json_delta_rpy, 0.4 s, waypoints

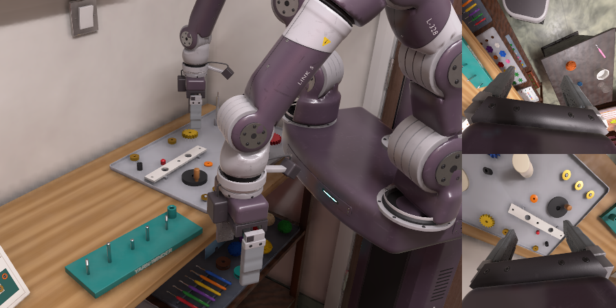R 247 -473 165, 0 1 -100, 24 97 1, 94. L 378 168 233, 0 0 -100, 0 100 0, 94. Base. Camera 623 717 743, -33 -81 -48, -93 36 5

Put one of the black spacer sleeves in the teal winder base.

{"right": {"position": {"x": -109.3, "y": -55.7, "z": -75.5}, "rotation": {"roll": -0.3, "pitch": 0.5, "yaw": -21.7}}, "left": {"position": {"x": 0.0, "y": -0.3, "z": -0.1}}}
